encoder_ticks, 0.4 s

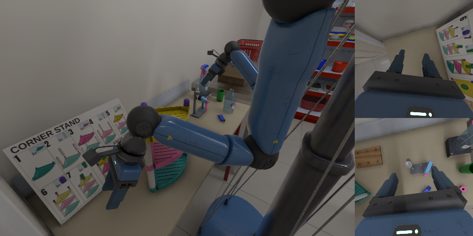R joints 18 -8 135 10 -96 165, 445 -293 1099, 52 2 -85, 2 -100 -1, 88. L joints 39 -10 128 -12 -90 -159, 345 485 1054, 23 45 -87, 89 -46 0, 48. Torso joints 831. Base. Camera 55 606 1460, 47 -70 -54, -83 -56 0
2254,1953,3581,2167,952,3925,88,2487,1936,3499,1914,1026,244,48,831,0,0,2048

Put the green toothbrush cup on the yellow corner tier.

2392,1989,3466,2154,1027,3920,88,2487,1936,3499,1913,1026,244,48,831,0,0,2048
